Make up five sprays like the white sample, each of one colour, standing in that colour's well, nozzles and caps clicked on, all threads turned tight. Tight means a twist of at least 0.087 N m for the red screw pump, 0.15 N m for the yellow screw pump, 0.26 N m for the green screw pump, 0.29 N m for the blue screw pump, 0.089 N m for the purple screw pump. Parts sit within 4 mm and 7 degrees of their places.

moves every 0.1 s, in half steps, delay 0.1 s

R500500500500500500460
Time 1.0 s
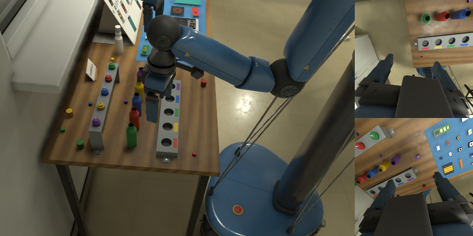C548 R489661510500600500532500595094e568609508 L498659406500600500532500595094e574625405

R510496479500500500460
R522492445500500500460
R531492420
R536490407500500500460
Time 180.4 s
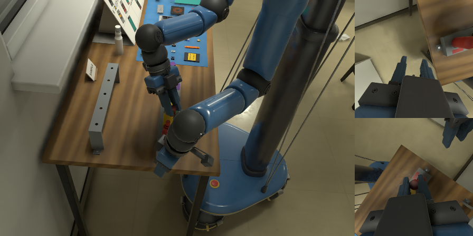C548 R509679420536587465427502431022e539637504 L503695381478597514551499586034e566654433

hold
hold
hold
hold
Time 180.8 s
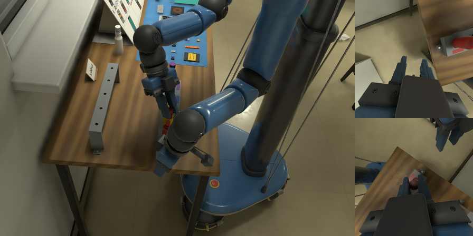C548 R507678418534587464427500432022e537634501 L503695381478597513551500586034e566654433

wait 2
R500516502
R498530504
R498528504
R500522502
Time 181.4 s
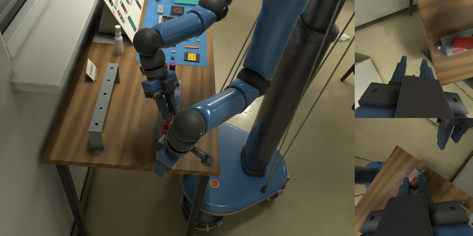C548 R507682418534587464427500432022e537635501 L503695381479597513551500586034e566654433

R500534500
R500548500
R502538498
R502520498
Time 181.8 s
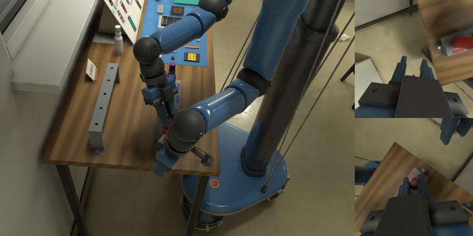C548 R507690418534587464427500431022e537635501 L503695381479597513551500586034e566654433

hold
hold
L498500498
hold
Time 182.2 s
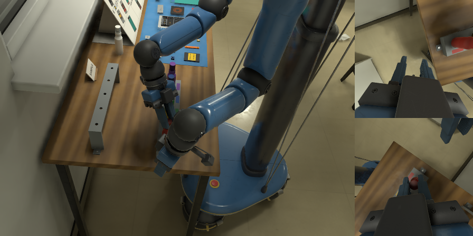C548 R507691418534587464427500432022e537634501 L503695381478597513551500586034e566654433

hold
R502508502
R502504502
R500498502
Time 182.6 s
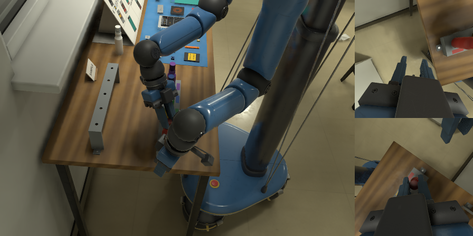C548 R507691418534587464427500432022e537634501 L503695381478597513551500586034e566654433

R500494500
R500494500
hold
R500496500498500500500
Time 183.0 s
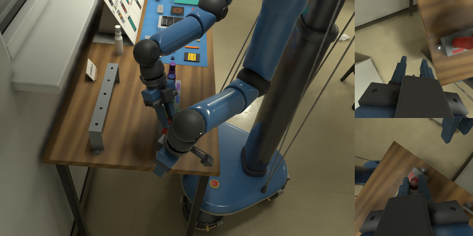C548 R507690418534587464427500432022e538635501 L503695381479597513551500586034e566654433

R500498500
hold
hold
R500502500500500500529
R500504500
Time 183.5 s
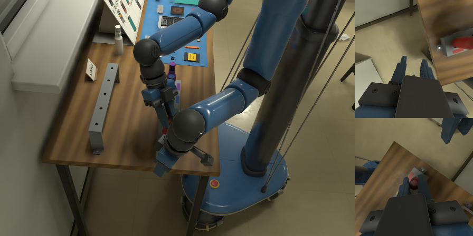C548 R507690418534587464427500432022e538635501 L503695381479597513551500586034e566654433

hold
R500496500
R500470500498500498500
R498442500
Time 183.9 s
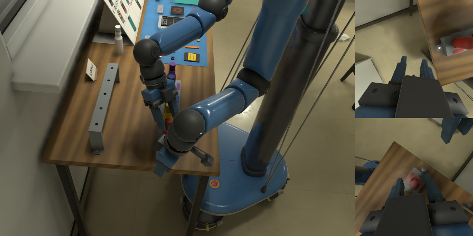C548 R507689418534587464427500431051e538635501 L503695381479597513551500586034e566654433

R480426502500500496500
R462422502
R456428499500500500500
R460442499500500504500
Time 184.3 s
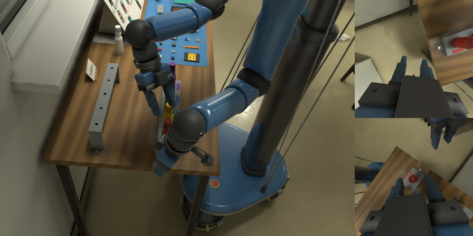C548 R501673419536586463427501432051e534632500 L503695381478597513551500586034e566654433

R476468499
R494490501
hold
hold
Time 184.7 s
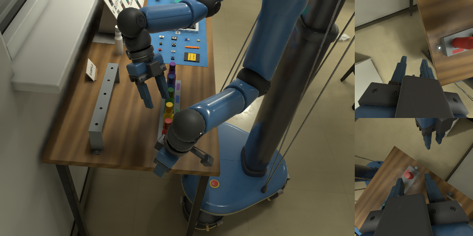C548 R497667419534586463427500432051e530629498 L503695381479597513551500586034e566654433

R500500500
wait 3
R500498500
hold
hold
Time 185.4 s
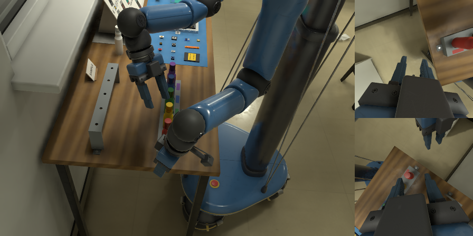C548 R497667419534586463427500432051e530629498 L503695381479597513551500586034e566654433

hold
hold
hold
hold
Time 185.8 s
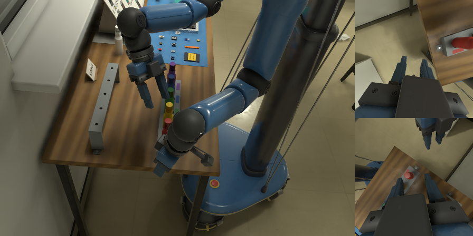C548 R497667419534586463427500432051e530629498 L503695381479597513551500586034e566654433

hold
hold
hold
hold
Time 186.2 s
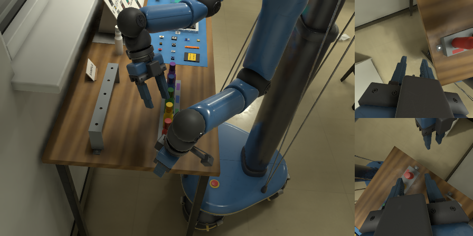C548 R497667419534586463427500432051e530629498 L503695381479597513551500586034e566654433

done
